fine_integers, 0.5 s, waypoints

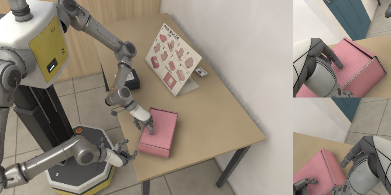R 522 -213 946, 29 87 -40, 72 -47 -51, 30, tips 13 19 134, 16 83 136, 7 47 80, -11 44 71. L 556 -71 885, 15 -5 -99, -95 27 -16, 35, tips 13 -16 134, 16 -88 136, 7 -47 80, -11 -43 71. Base. Camera 706 -698 1884, -14 64 -75, 98 22 0
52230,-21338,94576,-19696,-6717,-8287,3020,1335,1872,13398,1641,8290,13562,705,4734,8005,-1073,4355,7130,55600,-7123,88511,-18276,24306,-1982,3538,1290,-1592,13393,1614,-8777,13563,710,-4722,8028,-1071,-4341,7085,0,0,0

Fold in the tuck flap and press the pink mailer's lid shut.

52242,-21345,94573,-19696,-6715,-8285,3026,1329,1827,13390,1643,8331,13559,704,4671,7928,-1071,4355,7140,55332,-7171,87898,-18337,24430,-1713,1916,1338,-1573,13396,1807,-7309,13462,711,-4724,8040,-1072,-4394,7041,5,-2,2
